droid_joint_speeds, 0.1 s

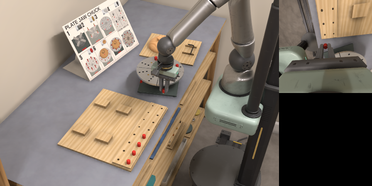R joints -39 8 7 124 -1 47 138, 311 274 122, 0 1 -100, 100 -2 0, 14. Torso joints 479. Base. Camera -141 1509 1205, 32 -69 -65, -91 -42 0

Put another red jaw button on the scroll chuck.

[0.30, -0.43, -0.19, 0.31, 0.07, 0.12, -0.53, 1.00, 0.000, 0.000, 0.000, 0.00]
